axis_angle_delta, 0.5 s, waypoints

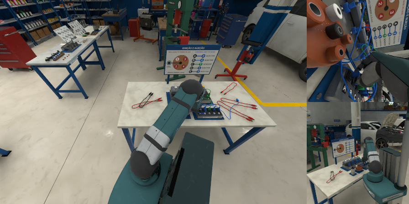R -130 -652 874, -48 -28 -83, 28 -95 16, 2, tips 8 36 123, 17 61 125, 7 45 63. Base. Head -65 46. Camera -25 101 1626, 29 -62 -72, -90 -43 0

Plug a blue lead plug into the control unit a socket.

position: 0.2 0.2 -1.6; rotation: 0.93 -0.35 0.07 0.3; gripper: 0.0; thumb: 0.8 3.0 -1.3; index: 0.5 -3.2 -1.6; middle: 0.0 0.0 -0.1
base: 0.0 0.0 0.0
